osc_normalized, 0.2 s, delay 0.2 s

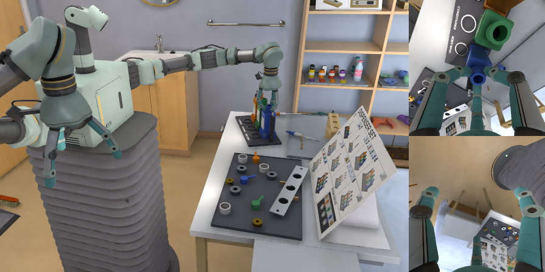R 278 -418 1175, 0 0 -100, 0 100 0, 142, tips 0 -82 147, 71 41 147, -71 41 147. L 581 467 956, 2 2 -100, 27 96 2, 26, tips 0 23 147, 18 -9 146, -17 -9 147. Base. Camera 713 -905 1537, -27 84 -47, 96 29 -2

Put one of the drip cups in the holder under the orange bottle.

[0.000, 0.000, 0.000, 0.000, 0.000, 0.000, -1.00, 0.000, 0.000, 0.000, 0.000, 0.000, 0.000, 0.000, 0.000, 0.000, -0.001, -0.014, 0.110, 0.001, 0.001, -0.011, 0.48, 0.000, -0.006, -0.003, 0.000, 0.000, 0.000, 0.000, 0.000, 0.000, 0.000, 0.000, 0.000]
